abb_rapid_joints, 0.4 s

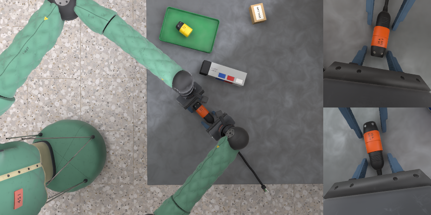R joints 74 7 -63 55 -90 94 -78, 946 108 880, -26 40 -88, 84 55 0, 57. L joints 94 46 -104 94 -82 46 -13, 900 179 877, 29 -46 -84, -84 -54 0, 56. Torso joints 589. Camera 736 161 2030, 1 3 -100, 98 -19 0
T_ROB_R: MoveAbsJ [74.0,7.3,-63.1,54.7,-89.5,94.5,-78.5], vmax, fine, tool0;
T_ROB_R: g_MoveTo 57.3;
T_ROB_L: MoveAbsJ [93.8,46.3,-103.6,94.5,-81.6,46.2,-13.3], vmax, fine, tool0;
T_ROB_L: g_MoveTo 56.3;
Set_torso [588.9];

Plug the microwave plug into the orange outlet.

T_ROB_R: MoveAbsJ [74.1,7.5,-63.1,54.9,-89.5,94.6,-78.3], vmax, fine, tool0;
T_ROB_R: g_MoveTo 79.5;
T_ROB_L: MoveAbsJ [93.9,46.4,-103.5,94.6,-81.5,46.4,-13.2], vmax, fine, tool0;
T_ROB_L: g_MoveTo 79.6;
